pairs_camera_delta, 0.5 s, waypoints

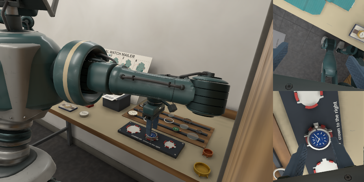R 66 160 789, -7 93 37, -53 28 -80, 46. L -536 -139 963, -7 93 37, 95 18 -27, 110. Base. Camera 486, 7 -93 -37

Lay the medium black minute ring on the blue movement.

R: position x=-14 y=-44 z=+94 rotation rx=+2.6 ry=-36.5 rz=-14.4 | L: position x=+0 y=+0 z=+0 | base forward=+0 left=+0 turn_left=+0.0
